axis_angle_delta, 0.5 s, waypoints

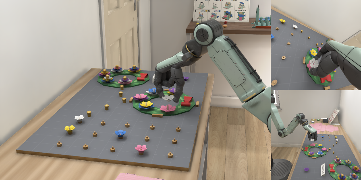R 581 -237 83, 3 -1 -100, 87 -49 3, 23, tips 19 26 149, 20 82 150, 8 52 88, -13 48 78. Camera 461 947 550, 18 -92 -35, -98 -18 -3

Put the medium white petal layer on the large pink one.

position: 0.3 -1.7 -1.6; rotation: -0.10 -0.09 -0.99 3.8; gripper: 2.0; thumb: 0.0 0.1 0.0; index: 0.0 -0.2 0.0; middle: 0.0 0.0 0.0; ring: 0.0 0.0 0.0
